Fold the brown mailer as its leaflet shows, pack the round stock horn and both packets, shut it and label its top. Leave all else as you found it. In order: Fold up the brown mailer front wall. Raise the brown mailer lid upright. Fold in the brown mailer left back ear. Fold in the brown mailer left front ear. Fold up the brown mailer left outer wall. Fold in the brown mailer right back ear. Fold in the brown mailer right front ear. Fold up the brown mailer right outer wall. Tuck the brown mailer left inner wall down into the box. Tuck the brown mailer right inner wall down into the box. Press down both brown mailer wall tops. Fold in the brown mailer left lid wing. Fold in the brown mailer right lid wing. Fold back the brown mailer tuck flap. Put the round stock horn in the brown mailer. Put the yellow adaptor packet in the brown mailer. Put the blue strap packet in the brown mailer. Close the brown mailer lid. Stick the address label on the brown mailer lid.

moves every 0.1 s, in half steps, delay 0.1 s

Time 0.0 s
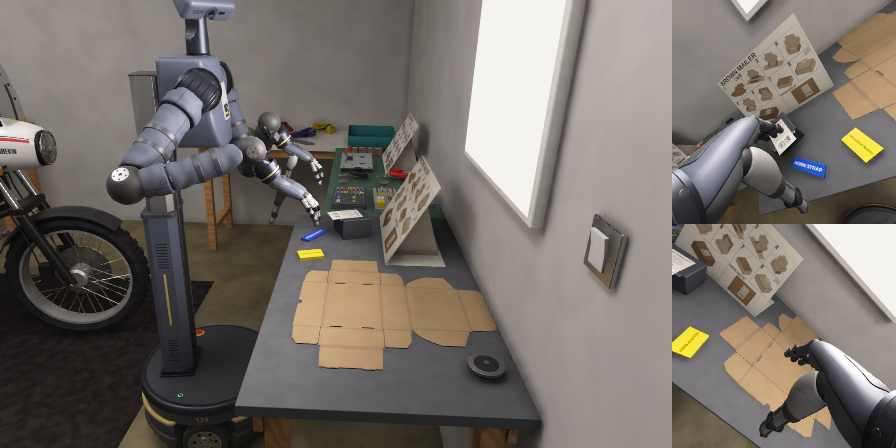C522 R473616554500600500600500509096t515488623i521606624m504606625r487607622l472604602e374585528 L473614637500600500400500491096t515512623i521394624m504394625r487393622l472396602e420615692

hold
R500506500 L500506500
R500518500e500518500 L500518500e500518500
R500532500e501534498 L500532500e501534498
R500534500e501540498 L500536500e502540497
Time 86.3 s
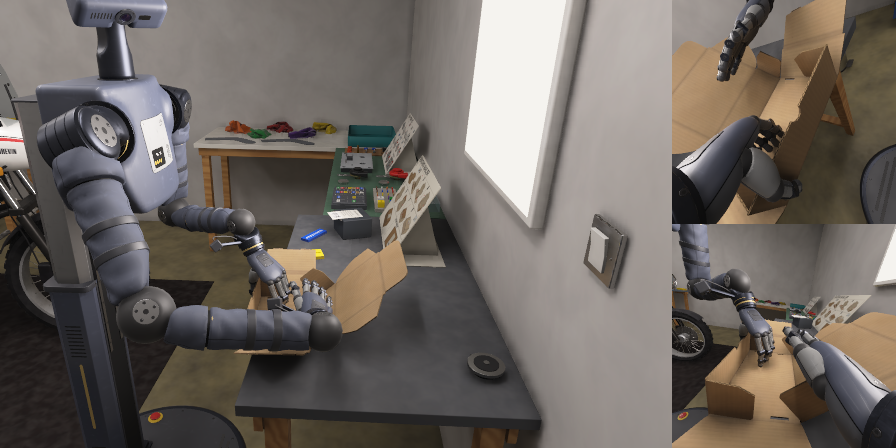C522 R478652484455575548526460588030t556604575i527644597m504654602r482645598l460623585e422609423 L455664525495600504421494561066t515491624i521405625m504415625r488418622l473416609e379625590

R490520500t499500500
R487516501l500501499
R487516501499500494500
R486518500499500480500l500501499
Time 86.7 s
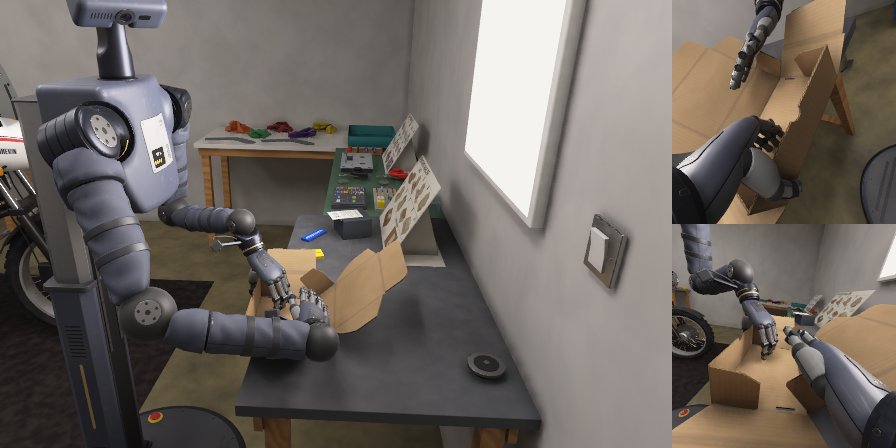C522 R476657484455576548525459588030t555604574i527644597m504654602r482645598l460622586e421610424 L455664525495600504421494561066t515491624i521405625m504415625r488418622l473416609e379625590

R483518500499500466500t501500500l500501498
R480522501499500458500l500499500
R480522501499500458500l500500499
R478522500499500466500l500501499
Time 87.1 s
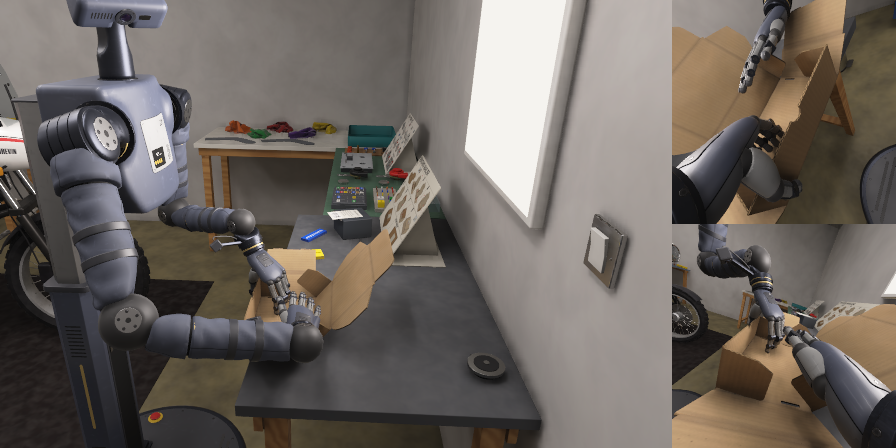C522 R473661484469583547518456588030t556604575i527644597m504654602r482645598l460623585e413612421 L455664525495600504421494561066t515491624i521405625m504415625r488418622l473416609e379625590

R477520501501500474500
R477520501501500481500l499502497
R480518501499500487500
R486516500l499501498e486500493
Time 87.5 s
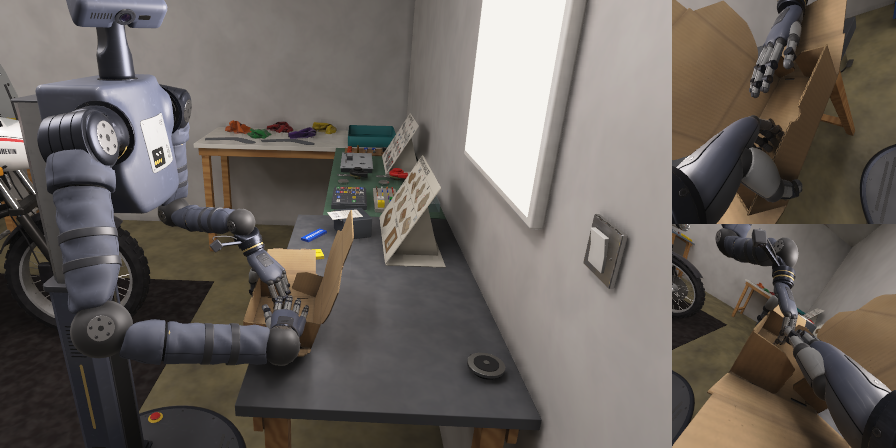C522 R469665484490588547507453588030t556604575i527644597m504654602r482645598l460623586e403614419 L455664525495600504421494561066t515491624i521405625m504415625r488418622l473416609e379625590

R496514499l500501497 L495510507
R500510500l500502496 L499486504
Rl500502496 L504456505505498506500t500504500m500497500r500493500l500496500
Rl499503495 L508422506i500503500m500496500l500494500
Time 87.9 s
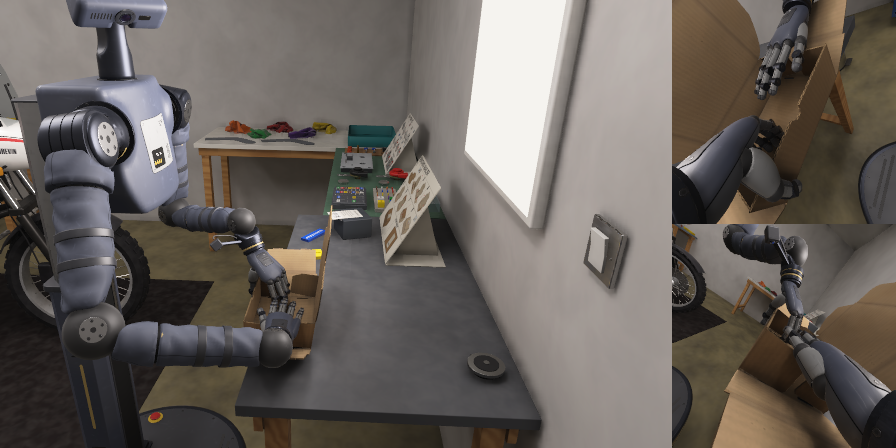C522 R467667484494588547504453588030t556604574i527644597m504654602r482645598l460622587e401614418 L455663526493600505421491561065t515491624i521408625m504414625r488418622l473416609e380625590

Rl499503494 L505406518500502500500t500504500r500494500
Rl499504493 L503402538498508496500i500501500
Rl499504493 L505418564493518488500l500498499
Rl499504493 L503454587490530479500
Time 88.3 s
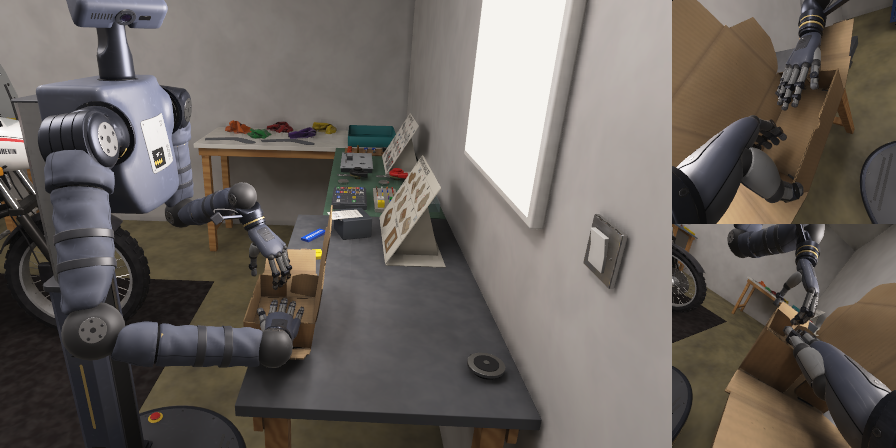C522 R467667484494588547504454588030t555604574i527644597m504654602r482645598l460624584e401614418 L456645530495600505422492562069t515495624i521411625m504410625r488411622l473410609e385625591

Rl499503493 L503484602488538472500e449434645
R497508501l499503494 L504498607485542468500l500501500e440404655
R497508501502500501500l499503493 L505502603485540468500l500502501e452384649
Rt501499500l499503493 L504502593488536472500e471378628
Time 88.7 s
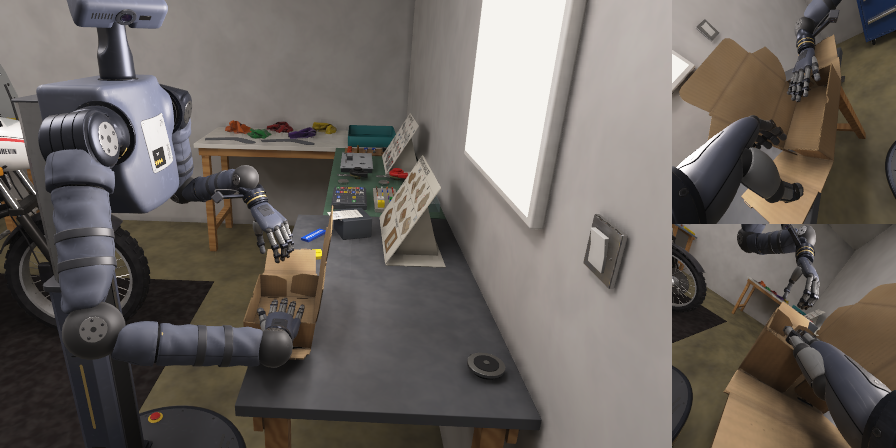C522 R467667484494588547504454589030t555604574i527644597m504654602r482645598l459627580e401614418 L457638550514599496441512580070t515496624i521411625m504410625r488410622l473409608e378612619

R498508499l499502493 L505502581488532475500e491378605
L506502577489530478500l500498500e495400571
Rt501499501l499501495 L507504575490528479500e479452527
Rt503498501l500499499 L506502572490526479500e462508484
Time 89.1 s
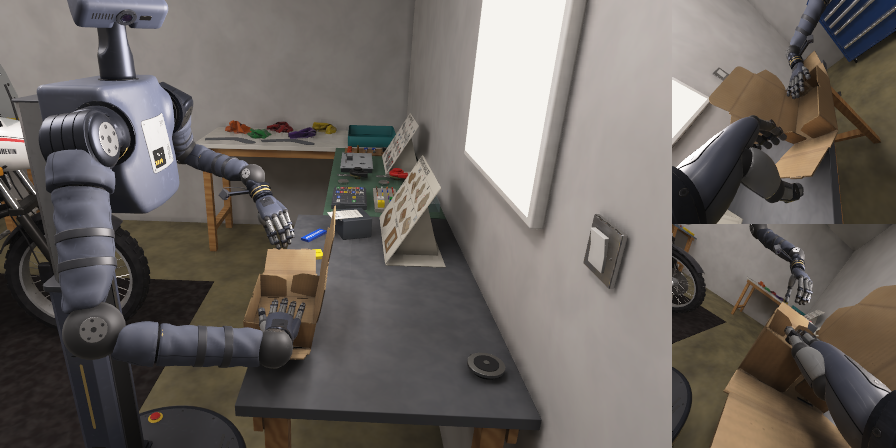C522 R467667484494588547505453588029t554605574i527644597m504654602r482645598l459629574e401614418 L459638567529594481466528590070t515496624i521411625m504410625r488410622l472410609e374587642

R497508501500500500500l500498502 L505502578490530476500e462536467
Rl501498504 L503502592488538472500
Rt504498501l501498505 L504502573487532477500
R497508501t505498501l501498505 L505500535
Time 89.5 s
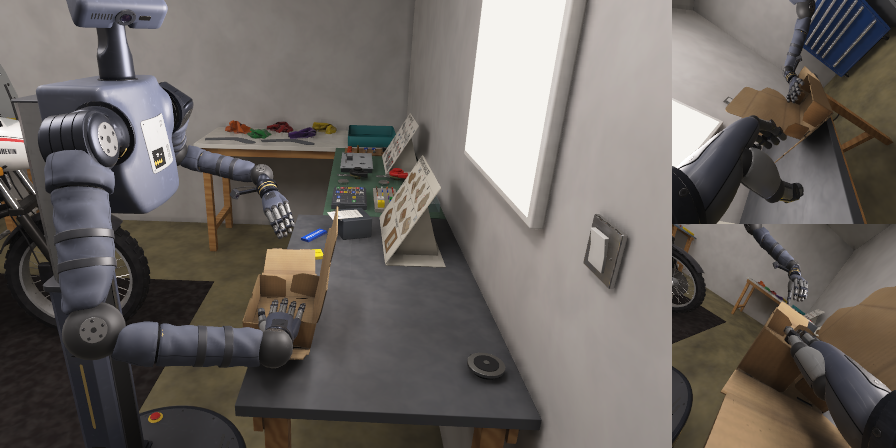C522 R467667484494588547505453588030t555604574i527644597m504654602r482645598l458628574e401614418 L460638585540585467493539592070t515496624i521411625m504410625r488410622l473410609e367591638

Rl501498505 L501500506499504497500
Rl501498504
Rt499500501l500498504
Rt498501501l500498503 L501502498
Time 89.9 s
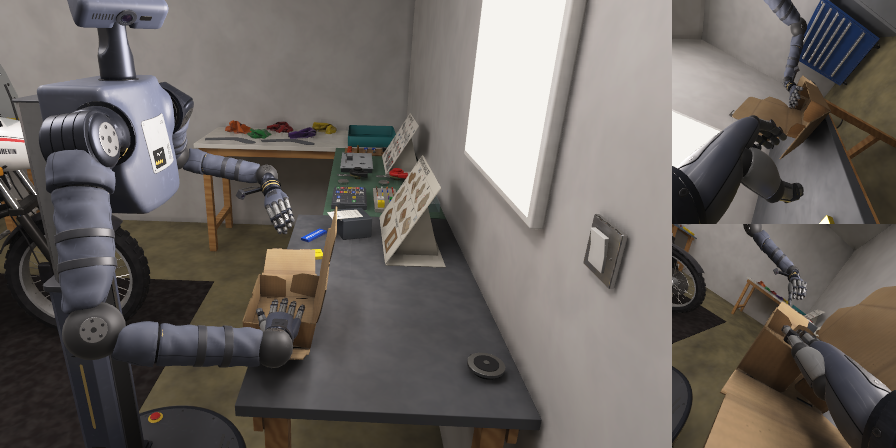C522 R467667485494588547505453588031t558603574i527644597m504654602r482645598l459626579e401614418 L461638589542582461501543590070t515496624i521411625m504410625r488410622l473410609e368593636

Rt498501501l500498503
hold
Rl500498502 Lt500501500i500499500r500499500
Rt501500500l500498503 L508518491m500499500l500497499
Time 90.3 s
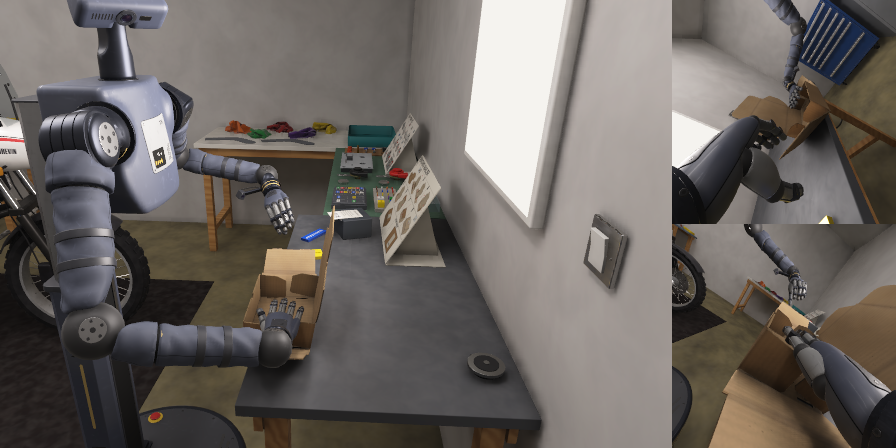C522 R467667485494588547504453588030t556604575i527644597m504654602r482645598l460624583e401614418 L461638589542582461501542591070t515496624i521411625m504410625r488410622l473410609e368593636

Rt500499500 L518548481497500501500
Rt501500500l501498503 L520562477493500500500
Rt496501500l501499502 L515556481490500500500
Rt492503501 L507538478490500500500
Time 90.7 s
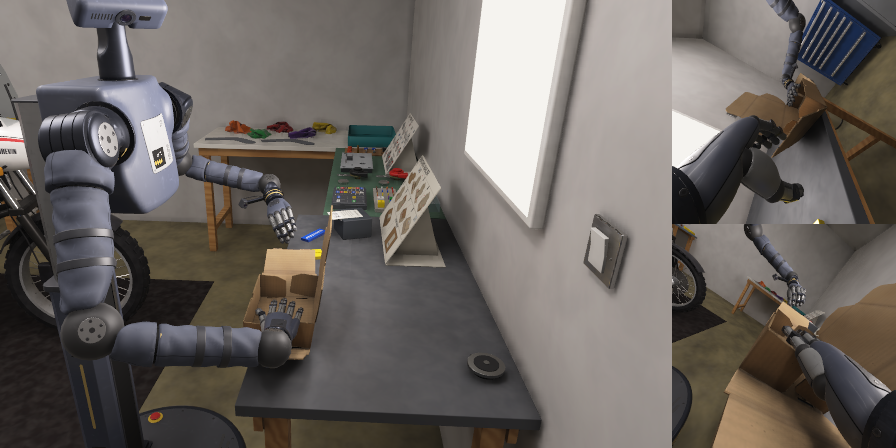C522 R466667485495588547504453588031t558603574i527644597m504654602r482645598l460622586e401614418 L463646586542581459501545590071t515496624i521410625m504410625r488410622l473408608e372599633

Rt495502501l500501500 L502516472493500500500
Rt499500500 L502496465493500500500e500506493
L505480460493500500500
Rt502499500 L508474452493500500500
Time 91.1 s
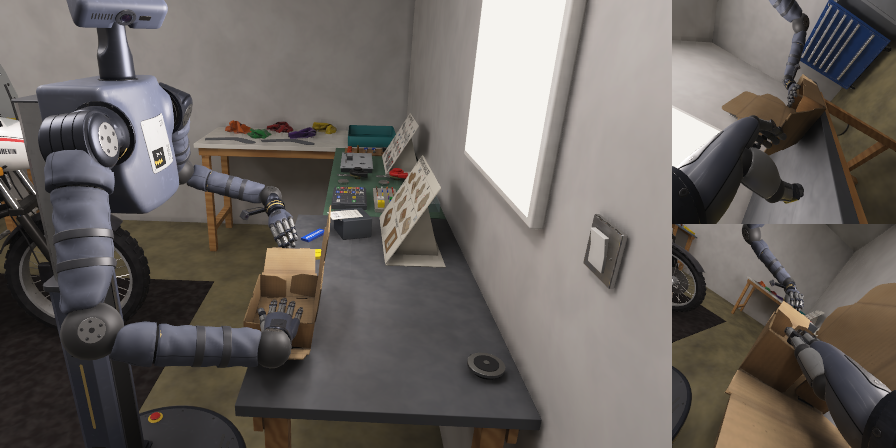C522 R467667484495588547504453588029t552605575i527644597m504654602r482645598l461622587e401614418 L464650580542578454501550586071t515496624i521410625m504410625r488410622l473407608e373603629

Rl499501499 L514472444490500500500
Rt501499500 L518474438487500501500
R498508499t502499500l499501498 L522478433486500500500
L521480430486500500500
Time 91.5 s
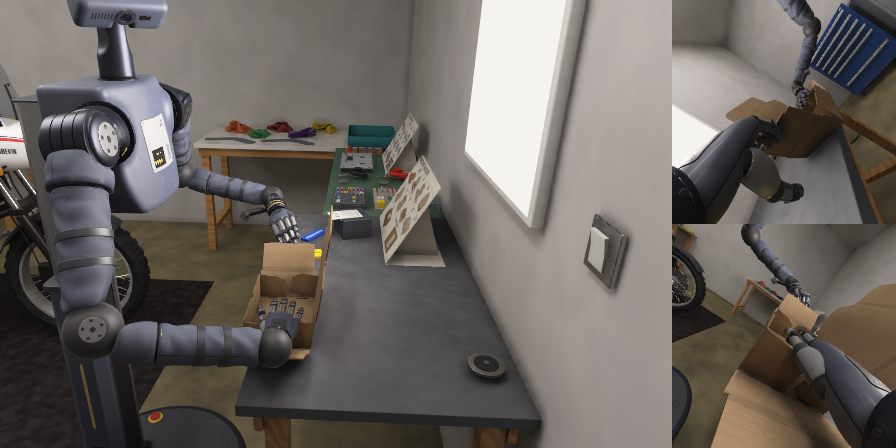C522 R467667485495588547504453588029t553605574i527644597m504654602r482645598l460622587e401614418 L466645570541575449501556583071t515496624i521410625m504409625r488410622l473407608e375606626

L520484429486500500500
Rt503499501l500502497 L519492430487500501500e521526469
L517502432487498501500e521526466
L517510436488498499500
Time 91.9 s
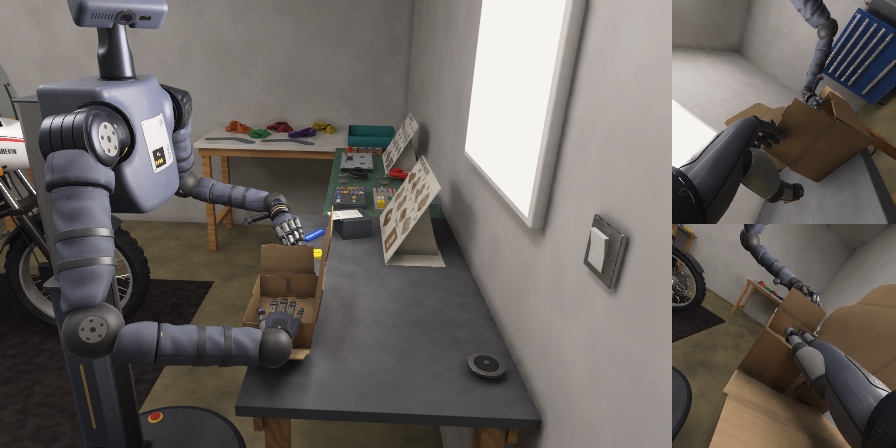C522 R467667484495588547504453588029t553604574i527644597m504654602r482645598l460621588e401614418 L471641555541570441501564577071t515496624i521411625m504410625r488410622l473407608e380612619

Rt503498501l499502496 L516514438488500499500i500499500
Rl499502495 L512520443491500499500i500498500
Rl499503494 L506524448494500501500
R494510498501500506500t502499500l499503494 L501526460506500502500
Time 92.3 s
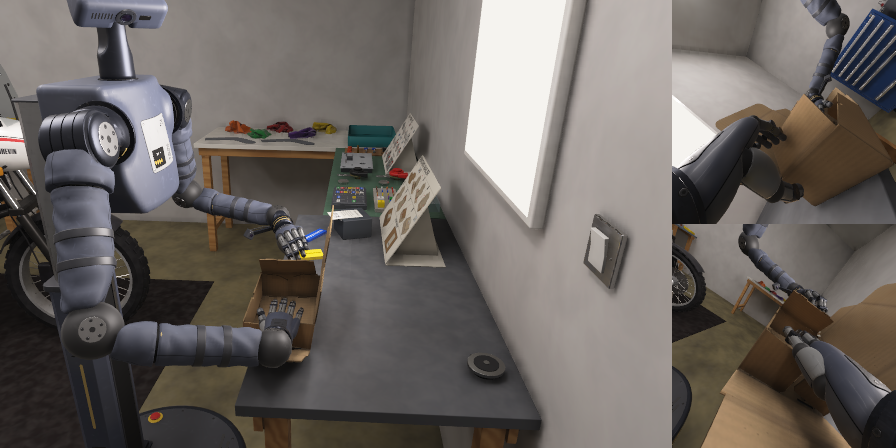C522 R467667484495588547504453588030t556604575i527644597m504654602r482645598l460622587e401614418 L474643542542564436501571571071t515496624i521411625m504410625r488410622l473407608e383618611

R484510499500500510500l499501496 L499526473522500500500i501498500
R479510498499498512500t501500500 L499526484527500499500
R481508499501498513500l500500499 L500526490526500498500
R486508500500500510500 L500528493520500499500
